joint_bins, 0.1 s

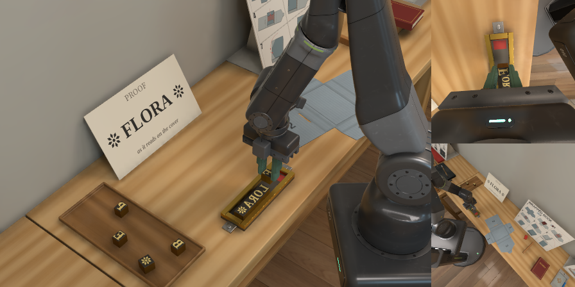R joints 20 30 126 0 24 109, 297 -154 882, 0 0 -100, -78 62 0, 23. Torso joints 479. Camera 412 769 1830, 0 -73 -68, -100 1 -1

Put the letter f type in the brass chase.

128 131 128 128 125 128 31 128
